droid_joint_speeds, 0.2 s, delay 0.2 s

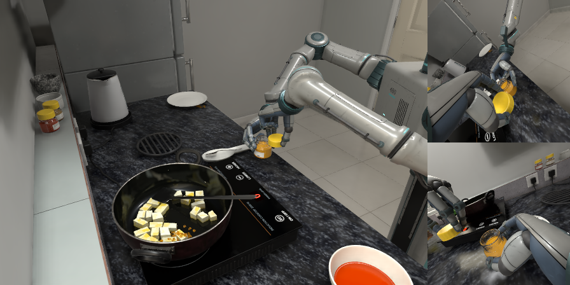R joints 114 44 53 107 30 -3 -37, 559 38 81, -14 86 -49, 99 16 1, 47, tips 15 15 123, 24 76 123, 6 77 123, -8 29 64, -17 31 56. L joints 94 55 106 99 83 88 133, 533 120 156, 1 0 -100, -40 92 0, 43, tips 16 -19 122, 25 -76 124, 8 -76 124, -7 -29 64, -17 -31 56. Torso joints 763. Camera 720 883 592, 0 -86 -50, -100 2 -3

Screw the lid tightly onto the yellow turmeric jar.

[-0.05, -0.14, 0.07, -0.05, -0.01, 0.03, 0.01, 0.66, 0.000, 0.000, 0.000, 0.000, 0.000, 0.000, 0.000, 0.000, 0.000, 0.000, 0.000, 0.000, 0.000, 0.000, 0.000, 0.09, 0.04, -0.08, 0.22, -0.42, 0.02, 0.82, 0.70, 0.000, 0.000, 0.000, -0.002, 0.003, -0.005, 0.000, 0.000, 0.000, 0.000, 0.000, 0.000, 0.000, 0.000, 0.000, 0.000]
